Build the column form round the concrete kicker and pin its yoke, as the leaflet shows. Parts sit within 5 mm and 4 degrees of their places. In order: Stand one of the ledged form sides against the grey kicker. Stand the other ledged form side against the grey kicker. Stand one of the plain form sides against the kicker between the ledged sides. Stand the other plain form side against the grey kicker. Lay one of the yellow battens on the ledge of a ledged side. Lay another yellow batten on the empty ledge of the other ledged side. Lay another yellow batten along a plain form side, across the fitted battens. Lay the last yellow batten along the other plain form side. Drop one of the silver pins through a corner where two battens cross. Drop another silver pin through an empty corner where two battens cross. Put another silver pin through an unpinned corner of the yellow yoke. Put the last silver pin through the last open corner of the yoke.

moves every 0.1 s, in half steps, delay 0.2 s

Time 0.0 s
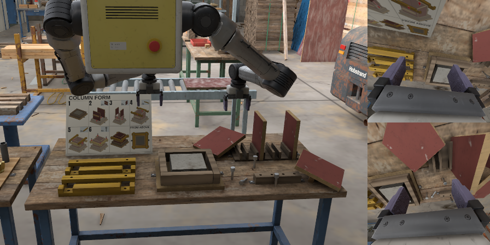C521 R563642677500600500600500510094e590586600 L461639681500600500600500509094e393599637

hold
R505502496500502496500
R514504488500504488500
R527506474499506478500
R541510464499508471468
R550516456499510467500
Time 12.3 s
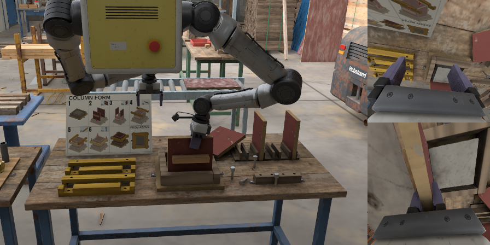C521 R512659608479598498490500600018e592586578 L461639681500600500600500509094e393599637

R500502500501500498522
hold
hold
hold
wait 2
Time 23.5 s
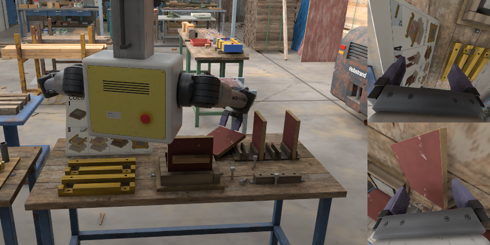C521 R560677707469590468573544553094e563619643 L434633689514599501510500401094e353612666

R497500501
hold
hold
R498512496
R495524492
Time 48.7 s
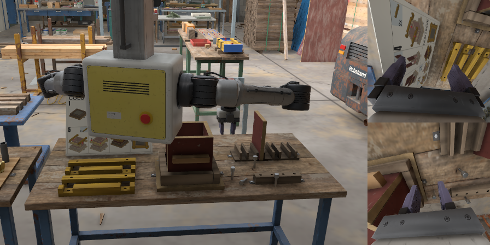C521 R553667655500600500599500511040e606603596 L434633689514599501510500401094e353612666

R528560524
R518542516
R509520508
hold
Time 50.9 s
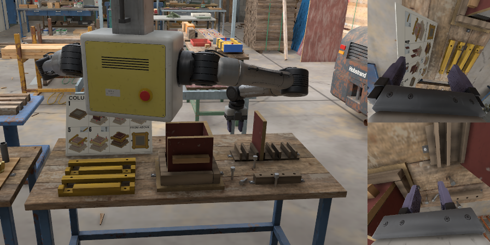C521 R561660662500600500599500511040e604584599 L434610689514599501510500401094e354589667

R500460500e500460500 L500460500e500460500
R500462500e500460500 L500462500e500460500
R500464500e500462500 L500464500e500462500
R500462500e500462500 L500462500e500462500
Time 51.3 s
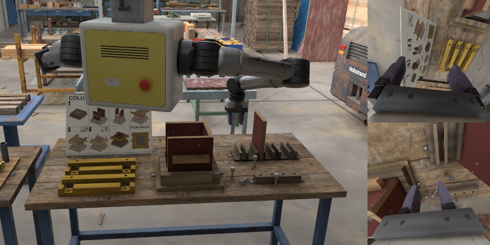C521 R561651662500600500599500511040e604576599 L434601689514599501510500401094e354580667

R500462500e500462500 L500462500e500462500
R500462500e500462500 L500462500e500462500
R500464500e500462500 L500464500e500462500
R500464500e500462500 L500464500e500462500
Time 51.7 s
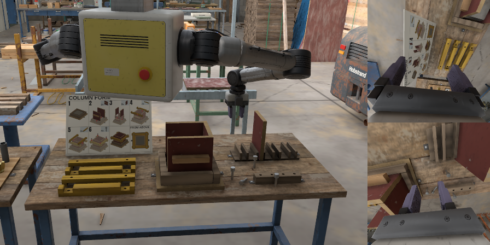C521 R561643662500600500599500511040e604567599 L434593689514599501510500401094e354572667

R500460500e501462498 L500460500e500462500
R500460500e500462500 L500460500e500462500
R500462500e500462500 L500462500e500462500
R500462500e500462500 L500462500e500462500
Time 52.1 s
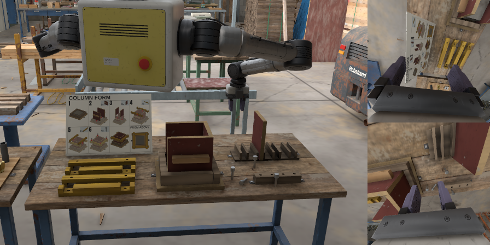C521 R561635662500600500599500511040e604559599 L434584689514599501510500401094e353564667

R500462500e500462500 L500462500e500462500
R500464500e500462500 L500464500e500462500
R500464500e500462500 L500464500e500464500
R500464500e500464500 L500464500e500464500
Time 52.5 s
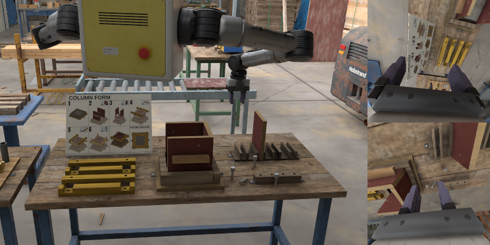C521 R561626662500600500599500511040e604551599 L434576689514599501510500401094e353555667

R500464500e500464500 L500464500e500464500
R500464500e500464500 L500464500e500464500
R500466500e500466500 L500466500e500464500
R500472500e500468500 L500472500e499468497
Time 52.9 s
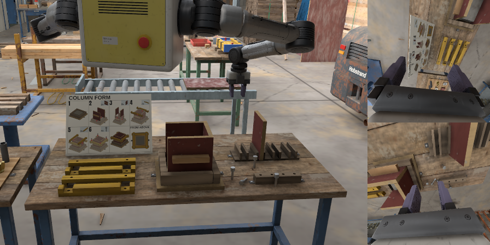C521 R561619662500600500599500511040e604543599 L434568689514599501510500401094e353547667

R500482500e497474501 L500480500e499476497
R500490500e499486502 L500490500e499486497
hold
hold
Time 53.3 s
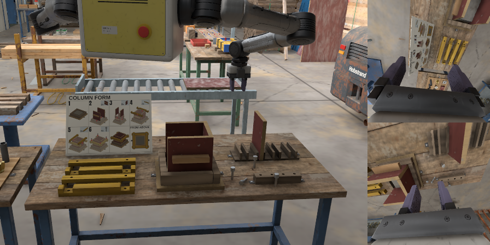C521 R561613662500600500599500511040e604537599 L434563689514599501510500401094e353542666

hold
hold
hold
R512512507
R527526514
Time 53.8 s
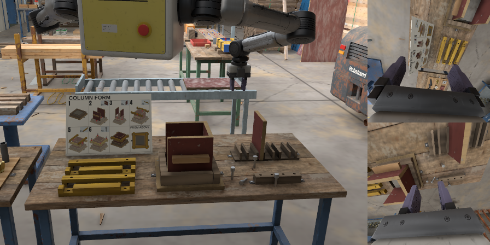C521 R561613662500600500599500511040e604537599 L434563689514599501510500401094e353542666

R542542523
R552554530
R559560534
R564562534
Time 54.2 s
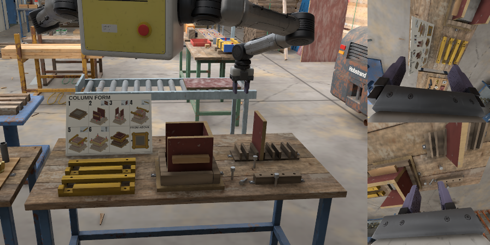C521 R568620666500600500599500511040e602541601 L434563689514599501510500401094e353542666

R565562535
R564562534500502500500
R559560534
R554556531
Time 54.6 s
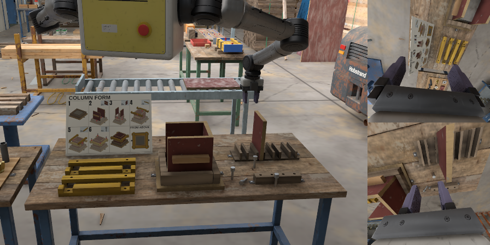C521 R581634673500600500599500510040e598547606 L434563689514599501510500401094e353542666

R542542523
R528526515
R514512508
R505504503
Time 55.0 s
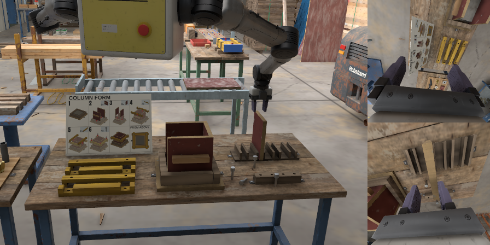C521 R592645679500600500600500510040e592554611 L434563689514599501510500401094e353542666

Re500494504
hold
hold
R500518500
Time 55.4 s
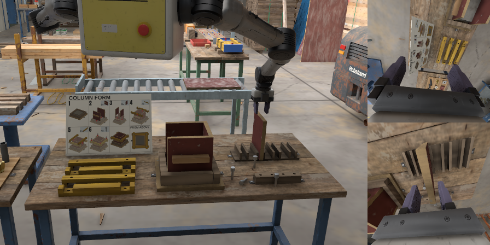C521 R593646680500600500600500510040e592553612 L434563689514599501510500401094e353542666

R500538500
R499552502
R499556502
R500552500
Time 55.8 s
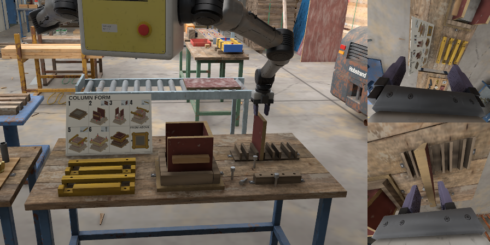C521 R593651680500600500600500510040e588558614 L434563689514599501510500401094e353542666

R500540500
R502520501
hold
hold
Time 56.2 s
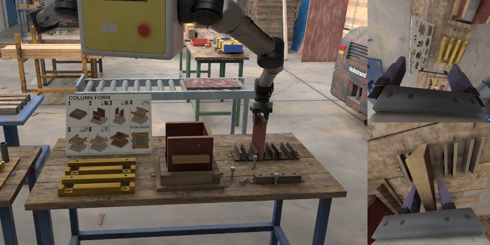C521 R593661680500600500600500510040e582564617 L434563689514599501510500401094e353542666

R500500500500500500460
hold
hold
hold
hold
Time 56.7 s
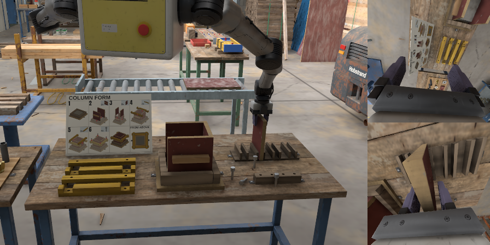C521 R593661680500600500600500510040e582564617 L434563689514599501510500401094e353542666

hold
hold
hold
hold
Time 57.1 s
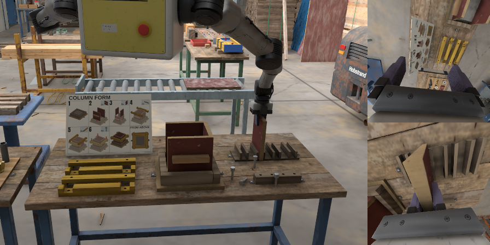C521 R593661680500600500600500510018e582564617 L434563689514599501510500401094e353542666

hold
R500478500
R497454501
R494434499e546450481
R482426491
R459426479499500502500
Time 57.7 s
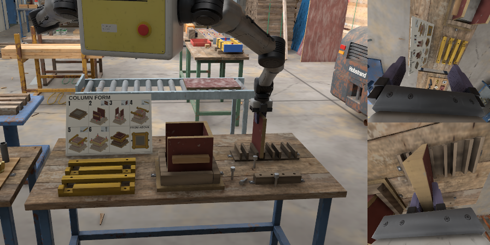C521 R593655680501600500600499510018e588558614 L434563689514599501510500401094e353542666

R437430469497500501500
R426434464497500501500
R423434465
R423436465497500501500
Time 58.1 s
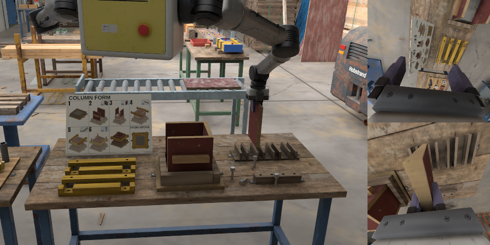C521 R582640675501600499600499510018e597548607 L434563689514599501510500401094e353542666

R421436464e514470492
R419438464497500501500
R419438464
R417442463
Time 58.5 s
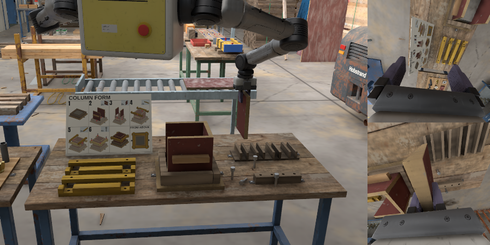C521 R565626667501600498600499510018e601542604 L434563689514599501510500401094e353542666

R414444464497500501500
R412446463
R411450462
R412454460499500502500e483498532
